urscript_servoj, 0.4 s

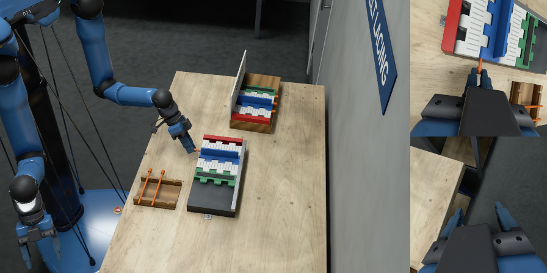R joints 45 -2 127 0 -95 0, 376 -512 965, 35 -35 -87, -71 -71 0, 73. L joints -10 -4 115 -1 -78 30, 518 140 898, 54 -8 -84, 26 -93 26, 12. Torso joints 705. Base. Camera 1130 -978 2150, -32 66 -68, 90 44 -1
servoj([0.7877, -0.0279, 2.2149, 0.0029, -1.6634, -0.0027]) # right
rq_move(56) # right
servoj([-0.1815, -0.0645, 2.0075, -0.0218, -1.3665, 0.5253]) # left
rq_move(224) # left
set_torso([0.705])
set_base([0.000, 0.000, 0.0000])

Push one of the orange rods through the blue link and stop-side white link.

servoj([0.7864, -0.0272, 2.2139, 0.0019, -1.6634, -0.0019]) # right
servoj([-0.1553, -0.0119, 1.9513, -0.0081, -1.3608, 0.5011]) # left
rq_move(254) # left
set_base([0.000, 0.000, 0.0001])
